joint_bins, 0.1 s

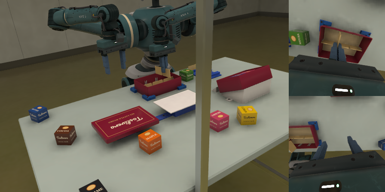R joints 7 110 6 116 114 -93 15, 331 -402 165, 0 0 -100, 20 -98 0, 66. L joints 113 -13 -97 90 107 -80 101, 313 -157 94, 9 0 -100, 1 -100 0, 2. Torso joints 315. Base. Camera 1210 -765 469, -80 44 -42, 51 86 -8

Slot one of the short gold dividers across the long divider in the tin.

128 128 128 128 128 128 128 153 128 128 127 129 127 129 129 8 128 128 128 128
